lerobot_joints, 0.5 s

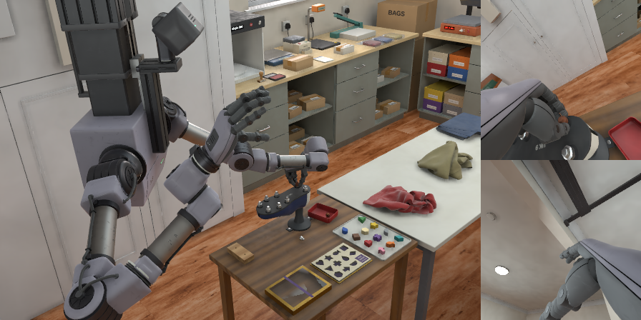R joints 14 71 139 -41 -36 125, 429 -272 830, 91 40 9, 0 -23 97, 96, tips 15 -12 123, 26 105 124, 5 106 125, -16 106 122, -40 102 103. L joints 43 18 38 -15 -107 129, 489 540 191, 0 0 -100, 83 -56 0, 9, tips 14 -33 124, 21 -57 126, 5 -57 125, -12 -42 56, -28 -40 51. Torso joints 579. Base. Camera 513 -1243 1232, -13 88 -46, 99 11 -7
{"right_j1.pos": 14.2, "right_j2.pos": 71.0, "right_j3.pos": 138.6, "right_j4.pos": -40.6, "right_j5.pos": -35.6, "right_j6.pos": 124.6, "right_grip.pos": 100, "right_thumb_x.pos": 15.0, "right_thumb_y.pos": -12.1, "right_thumb_z.pos": 123.1, "right_index_x.pos": 25.9, "right_index_y.pos": 105.5, "right_index_z.pos": 124.4, "right_middle_x.pos": 5.0, "right_middle_y.pos": 106.4, "right_middle_z.pos": 125.3, "right_ring_x.pos": -16.1, "right_ring_y.pos": 106.2, "right_ring_z.pos": 121.7, "right_little_x.pos": -39.7, "right_little_y.pos": 102.0, "right_little_z.pos": 103.2, "left_j1.pos": 43.5, "left_j2.pos": 18.4, "left_j3.pos": 37.5, "left_j4.pos": -14.5, "left_j5.pos": -107.1, "left_j6.pos": 129.1, "left_grip.pos": 10, "left_thumb_x.pos": 13.8, "left_thumb_y.pos": -32.6, "left_thumb_z.pos": 124.0, "left_index_x.pos": 21.3, "left_index_y.pos": -56.9, "left_index_z.pos": 126.1, "left_middle_x.pos": 5.0, "left_middle_y.pos": -57.3, "left_middle_z.pos": 125.2, "left_ring_x.pos": -11.7, "left_ring_y.pos": -42.1, "left_ring_z.pos": 56.0, "left_little_x.pos": -27.7, "left_little_y.pos": -39.9, "left_little_z.pos": 51.4, "t1.pos": 579.2, "forward.pos": 0.0, "left.pos": 0.0, "turn_left.pos": 0.0}

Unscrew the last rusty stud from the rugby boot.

{"right_j1.pos": 14.3, "right_j2.pos": 70.9, "right_j3.pos": 138.6, "right_j4.pos": -40.4, "right_j5.pos": -35.4, "right_j6.pos": 124.5, "right_grip.pos": 100, "right_thumb_x.pos": 15.0, "right_thumb_y.pos": -12.0, "right_thumb_z.pos": 123.1, "right_index_x.pos": 25.9, "right_index_y.pos": 105.4, "right_index_z.pos": 124.4, "right_middle_x.pos": 5.0, "right_middle_y.pos": 106.3, "right_middle_z.pos": 125.3, "right_ring_x.pos": -16.1, "right_ring_y.pos": 106.2, "right_ring_z.pos": 121.8, "right_little_x.pos": -39.7, "right_little_y.pos": 102.0, "right_little_z.pos": 103.2, "left_j1.pos": 50.3, "left_j2.pos": 18.5, "left_j3.pos": 25.3, "left_j4.pos": -12.4, "left_j5.pos": -105.8, "left_j6.pos": 138.1, "left_grip.pos": 0, "left_thumb_x.pos": 18.5, "left_thumb_y.pos": -48.5, "left_thumb_z.pos": 118.6, "left_index_x.pos": 20.3, "left_index_y.pos": -44.3, "left_index_z.pos": 121.3, "left_middle_x.pos": 5.0, "left_middle_y.pos": -48.3, "left_middle_z.pos": 121.1, "left_ring_x.pos": -11.7, "left_ring_y.pos": -43.1, "left_ring_z.pos": 56.0, "left_little_x.pos": -27.5, "left_little_y.pos": -40.0, "left_little_z.pos": 51.3, "t1.pos": 579.1, "forward.pos": 0.1, "left.pos": 0.0, "turn_left.pos": 0.0}
